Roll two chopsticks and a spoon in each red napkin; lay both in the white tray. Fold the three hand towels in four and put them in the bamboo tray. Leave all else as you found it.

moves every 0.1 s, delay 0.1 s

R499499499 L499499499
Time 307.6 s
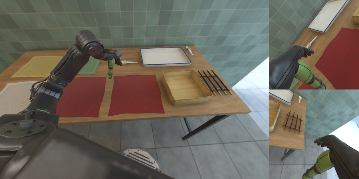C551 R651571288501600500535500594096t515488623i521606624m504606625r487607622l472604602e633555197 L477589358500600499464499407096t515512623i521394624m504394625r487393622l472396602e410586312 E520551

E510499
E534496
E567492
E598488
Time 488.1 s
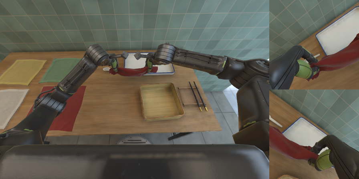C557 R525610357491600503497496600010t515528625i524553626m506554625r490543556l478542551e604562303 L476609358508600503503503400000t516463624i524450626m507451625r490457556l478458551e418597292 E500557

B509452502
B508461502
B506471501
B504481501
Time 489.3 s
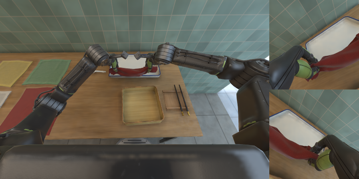C557 R525610357491600503497496600010t515528625i524553626m506554625r490543556l478542551e601562302 L476609358508600503503503400000t516463624i524450626m507451625r490457556l478458551e415597291 E500557

hold
hold
hold
hold
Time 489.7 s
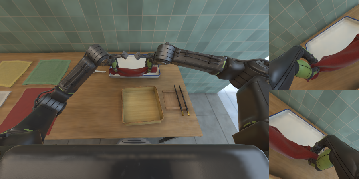C557 R525610357491600503497496600010t515528625i524553626m506554625r490543556l478542551e601562302 L476609358508600503503503400000t516463624i524450626m507451625r490457556l478458551e416597291 E500557

hold
hold
hold
hold
R500499499
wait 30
R501499508501500500500 L501499508501500500500
R502499517 L502500518
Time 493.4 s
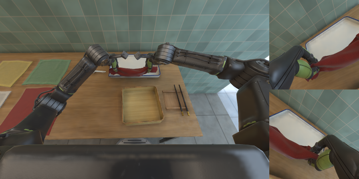C557 R526610358491600503497496600010t515528625i524553626m506554625r490543556l478542551e601562302 L476609358508600504503503400000t516463624i524450626m507451625r490457556l478458551e416597291 E500557

R502500521501501500500 L503501523502501500500
R503501523502501500500 L502501525503501500500
R503501524503501500500 L502502525
R502502525503501500500 L502502526502501500500
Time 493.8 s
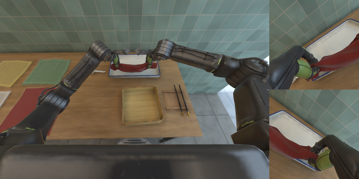C557 R527611369492599506498493600010t515528625i524553626m506554625r490543556l478542551e598563303 L477610371508599506502506400000t516463624i524450626m507451625r490457556l478458551e420595295 E500557

R501503525 L502503527503501500500m498510495
R501503526502500500500e487500507 L501504527504500500500
R501504527503500500500e486501507 L500505527503500500500
R500505526503501501500e485502507 L500505527503500500500i496513495
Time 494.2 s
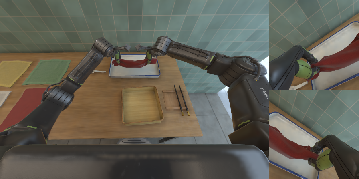C557 R528613380492599509499491600010t515528625i524553626m506554625r490543556l478542551e594563305 L478612382508599509501509400000t517463624i524450626m508451625r490457556l478458551e424593298 E500557

R499507525503500501500 L500507526503500500500
R499508525503500500500 L500510525503500500500
R499511524503500500500 L500511525503500500500t501477491m497511494
R499512524503500500500 L499512524503500500500t501476491
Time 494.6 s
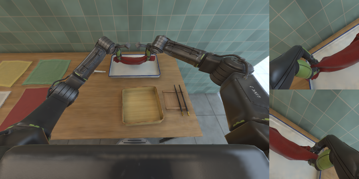C557 R528617392491599513499487599010t515529625i524553626m506554625r490543556l478542551e588565308 L478616394509599513500513401000t517464624i525451625m508451625r490457556l478458551e429591301 E500557

R499512522 L499513522503500500500
R500512520502500500500 L499514520
R500513518503500500500 L499513517502500500500
R500511516 L500511515503500500500
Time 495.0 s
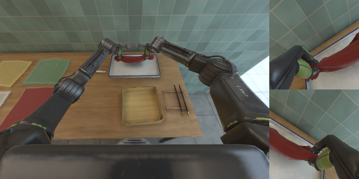C557 R528624403491598516499484599010t515529625i524553626m506554625r490543556l478542551e577569310 L478623405509598516500516401000t516464625i525451625m504452625r490457556l478458551e437588305 E500557

R500506509 L500506508
L500501501
hold
hold
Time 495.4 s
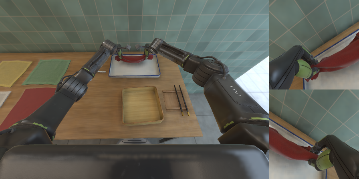C557 R528626406491598517499483599010t515529625i524553626m506554625r490543556l478542551e574570311 L478625408509598517500518402000t515464625i525451625m504452625r490457556l478458551e439587305 E500557

hold
hold
hold
hold
R500498498
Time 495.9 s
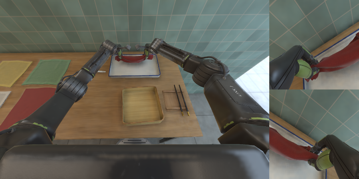C557 R528626406491598517499483599010t515529625i524553626m506554625r490543556l478542551e574570311 L478625408509598518500518402000t515464625i525451625m504452625r490457556l478458551e439587305 E500557

hold
hold
hold
hold
hold
